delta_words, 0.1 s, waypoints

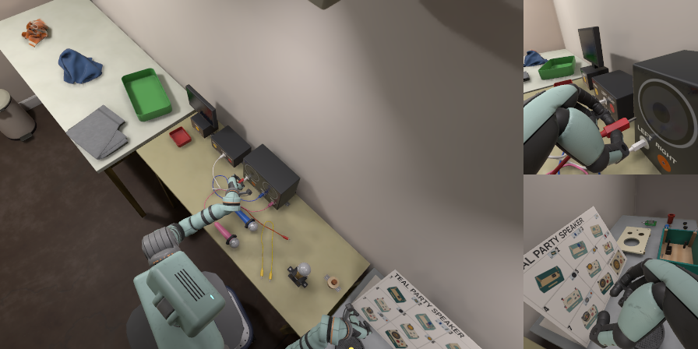R 419 1171 73, 42 69 59, 70 17 -69, 13, tips 14 21 90, 14 58 92, 5 36 63. L -25 1320 676, 47 75 47, 58 14 -80, 2, tips 16 -28 91, 16 -48 92, 5 -37 52. Base. Camera 1464, 5 88 48, 100 -6 0

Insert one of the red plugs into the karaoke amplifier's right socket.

R right 1 down 1 near 1 tipaway 0 open 1t499500500i500501500m500500499 L right 5 down 27 near 1 tipleft 1 close 2t501492497i501508495m500500501 B500499500
